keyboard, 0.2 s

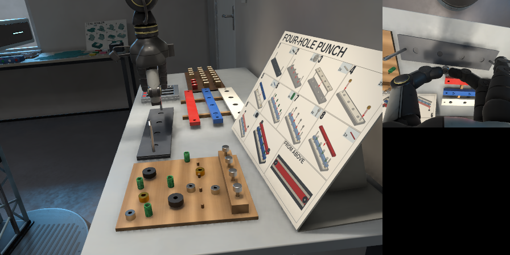R -120 254 784, 0 100 5, -14 -5 99, 11, tips 0 -19 157, 30 114 166, 0 15 160, -30 114 166. Base. Camera 360, -3 40 91, 100 8 0

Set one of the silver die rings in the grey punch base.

> a8 f12 w35 e3 x4
